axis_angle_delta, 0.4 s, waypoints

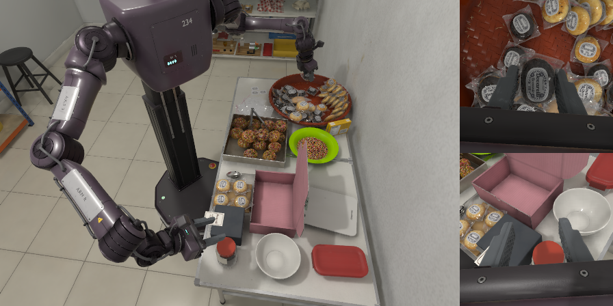R 558 -212 240, 12 85 -51, 99 -14 0, 50. L 180 664 162, 6 34 -94, 97 -24 -3, 40. Base. Camera 852 -371 971, -51 39 -77, 63 77 -3

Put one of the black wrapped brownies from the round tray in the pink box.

right position: 0.0 0.0 0.0; rotation: -0.81 0.58 -0.07 0.1
left position: 4.9 -9.0 -0.1; rotation: -0.14 -0.01 -0.99 19.0; gripper: 3.9
base: 0.0 0.0 0.0
